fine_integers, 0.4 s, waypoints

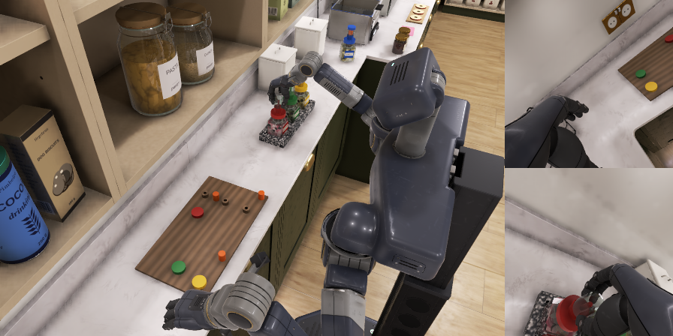R 524 -463 169, 2 -1 -100, 95 -32 3, 24, tips 15 26 124, 24 66 124, 5 65 124, -10 43 56, -22 42 51. L 296 459 258, 0 0 -100, -100 0 0, 96, tips 15 12 123, 21 -106 124, 4 -106 125, -13 -107 122, -28 -104 102. Base. Camera 37 760 1047, 32 -66 -68, -90 -44 0
52415,-46326,16886,25287,18221,190,2446,1537,2643,12409,2401,6630,12448,524,6548,12413,-1025,4307,5562,-2198,4202,5053,29636,45937,25837,22195,-22200,21,9600,1508,1200,12309,2108,-10566,12423,400,-10620,12530,-1252,-10690,12154,-2812,-10437,10222,0,0,0

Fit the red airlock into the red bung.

52435,-46392,16925,25473,18353,-4,972,1834,5524,11426,2216,5431,12090,535,5225,11944,-1038,4326,5540,-2160,4203,5044,29900,45737,25905,22191,-22190,-28,9600,1508,1199,12309,2108,-10566,12423,400,-10620,12530,-1252,-10691,12154,-2812,-10437,10222,-3,0,1
